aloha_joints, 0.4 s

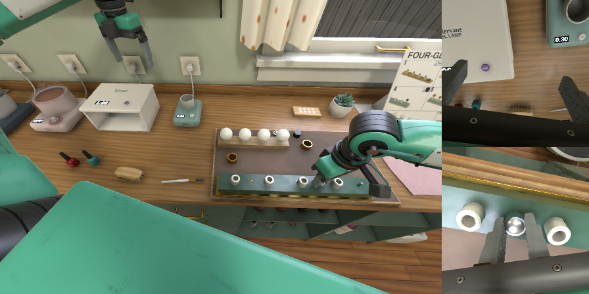R joints 105 49 -109 131 -88 78 -137, 424 -183 923, 0 0 -100, -62 79 0, 22. L joints 126 66 -109 93 105 -103 26, 555 468 1119, 0 0 -100, 0 -100 0, 110. Torso joints 584. Base. Camera 125 25 1368, 58 20 -79, 32 -95 0
[2.193, 1.154, -1.910, 1.622, 1.828, -1.791, 0.455, 1.00, 1.826, 0.850, -1.896, 2.288, -1.537, 1.360, -2.397, 0.20, 0.584, 0.000, 0.000, 0.000]

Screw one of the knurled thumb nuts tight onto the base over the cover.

[2.193, 1.153, -1.910, 1.621, 1.828, -1.791, 0.454, 1.00, 1.831, 0.847, -1.907, 2.286, -1.536, 1.352, -1.422, 0.00, 0.584, 0.000, 0.000, 0.000]
